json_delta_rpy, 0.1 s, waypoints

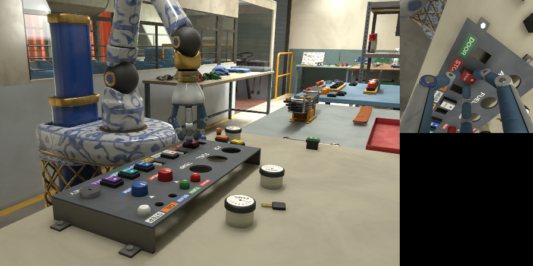R 371 -91 79, 2 1 -100, 100 3 2, 30, tips 0 -22 147, 20 11 147, -20 12 146. Base. Camera 846 -897 322, -47 85 -24, 88 48 1

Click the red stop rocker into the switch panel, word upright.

{"arm": {"position": {"x": 4.9, "y": 0.3, "z": 5.8}, "rotation": {"roll": -0.6, "pitch": 1.0, "yaw": 0.0}, "grip": 0.05, "thumb": {"thumb_x": 0.0, "thumb_y": 11.0, "thumb_z": 0.0}, "index": {"index_x": -11.0, "index_y": -6.0, "index_z": 0.0}, "middle": {"middle_x": 10.0, "middle_y": -6.0, "middle_z": 0.0}}, "base": {"forward": 0.0, "left": 0.2, "turn_left": 0.0}}
